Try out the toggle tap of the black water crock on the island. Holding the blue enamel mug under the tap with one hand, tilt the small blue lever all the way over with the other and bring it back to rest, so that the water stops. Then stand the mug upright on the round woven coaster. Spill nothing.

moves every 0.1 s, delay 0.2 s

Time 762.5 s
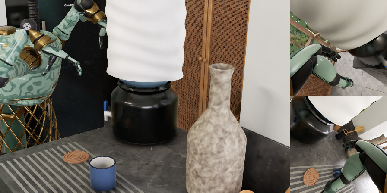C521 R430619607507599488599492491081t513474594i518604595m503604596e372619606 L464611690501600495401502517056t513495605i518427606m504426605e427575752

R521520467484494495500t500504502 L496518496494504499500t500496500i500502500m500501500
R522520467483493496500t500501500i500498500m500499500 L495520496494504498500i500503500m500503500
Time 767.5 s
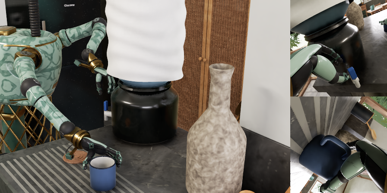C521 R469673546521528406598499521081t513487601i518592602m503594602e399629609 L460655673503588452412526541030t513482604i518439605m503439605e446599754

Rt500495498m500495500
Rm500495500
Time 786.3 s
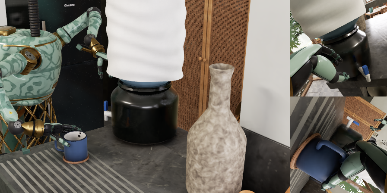C521 R439671592591531472531496595075t512491604i518578606m504579606e366617607 L460642688502587451414526543029t513482605i517440606m504439605e438590772

Rt500496498i500503500m500503500
Rt499492496i500511498m500512498
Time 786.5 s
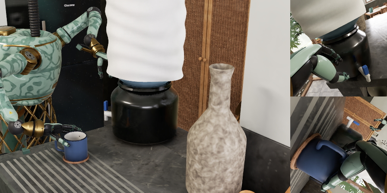C521 R439671592591531472531496595077t512491603i518580605m504581606e366617607 L460642688502587451414526543029t513482605i517440606m504439605e438590772

Rt501494497i500512496m500511497
Rt501498499
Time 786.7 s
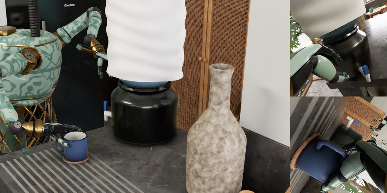C521 R439671591591531472531496595081t512487602i518585605m504585606e366617607 L460642688502587451414526543029t513482605i517440606m504439605e438590772

Ri500503498m500504498
Ri500503498m500503499
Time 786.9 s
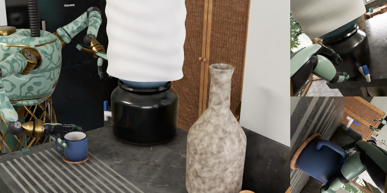C521 R439671591591531472531496595081t512484600i518591603m504591604e366617607 L460642688502587451414526543029t513482605i517440606m504439605e438590772

R496496503t500494497i500510494m500508495
R490490505t498493496i500510493
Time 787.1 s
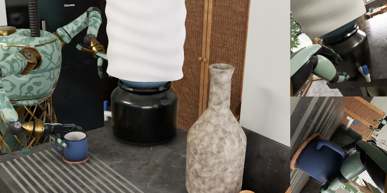C521 R439671592591531472531496595081t513485601i518590604m504593603e366617607 L460642688502587451414526543029t513482605i517440606m504439605e438590772

R484484506i500509494
R480479508t499498498
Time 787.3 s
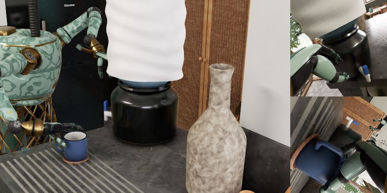C521 R438670592591531472531496595081t513482600i517594602m504597601e366616607 L460642688502587451413526543029t513482605i517440606m504439605e438590772

R477476510t502499499
R476474510
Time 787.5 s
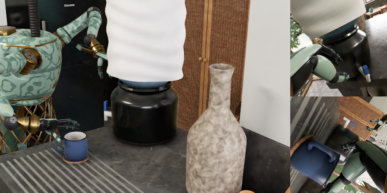C521 R433665593591531472531496595081t511479597i517600598m504601599e360611610 L460642688502587451414526543029t513482605i517440606m504439605e438590772

R478476509e488479512
R482480508
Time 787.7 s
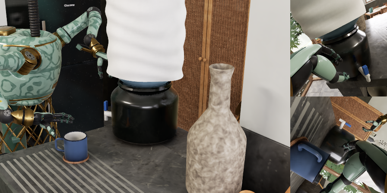C521 R429661595591532472531496595081t512479597i517600597m504601598e358608611 L459641688502587451414526543029t513482605i517440606m504439605e438590772

R488487505
hold
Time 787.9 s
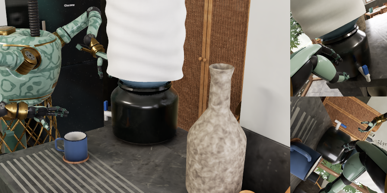C521 R424655597591532472531496595081t513478597i517601597m504601598e353601616 L459641688502587451414526543029t513482605i517440606m504439605e438590772

hold
R499500501
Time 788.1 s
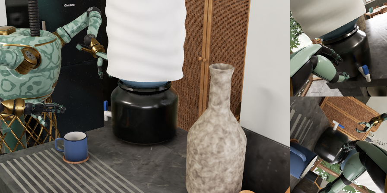C521 R423654597591531472531496595081t513478597i517601597m504601598e352600617 L460642688502587451414526543029t513482605i517440606m504439605e438590772

hold
hold
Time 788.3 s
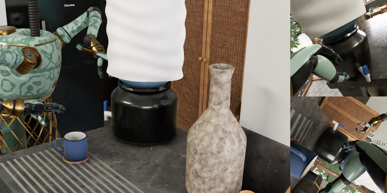C521 R423654597591531472531496595081t513478597i517601597m504601598e352600616 L460642688502587451414526543029t513482605i517440606m504439605e438590772

hold
hold
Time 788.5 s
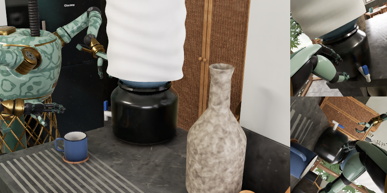C521 R423654597591531472531496595081t513478597i517601597m504601598e352600617 L460642688502587451414526543029t513482605i517440606m504439605e438590772

hold
hold
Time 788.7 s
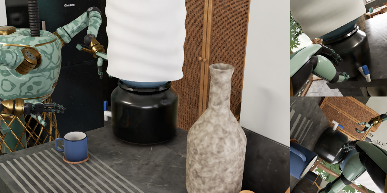C521 R423654597591531472531496595081t513478597i517601597m504601598e352600617 L460642688502587451414526543029t513482605i517440606m504439605e438590772

hold
hold
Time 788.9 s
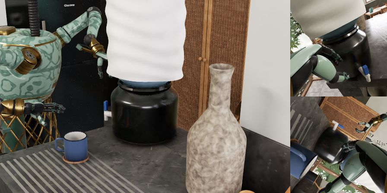C521 R423654597591531472531496595081t513478597i517601597m504601598e352600617 L460642688502587451414526543029t513482605i517440606m504439605e438590772

hold
hold
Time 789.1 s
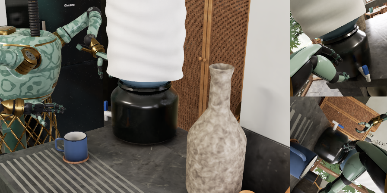C521 R423654597591531472531496595081t513478597i517601597m504601598e352600617 L460642688502587451414526543029t513482605i517440606m504439605e438590772

hold
hold
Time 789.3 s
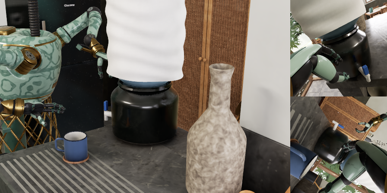C521 R423654597591531472531496595081t513478597i517601597m504601598e352600617 L460642688502587451414526543029t513482605i517440606m504439605e438590772

hold
hold
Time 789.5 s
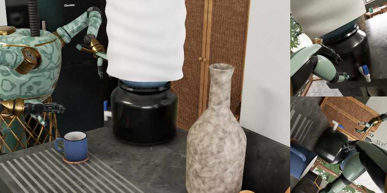C521 R423654597591531472531496595081t513478597i517601597m504601598e352600617 L460642688502587451414526543029t513482605i517440606m504439605e438590772

done
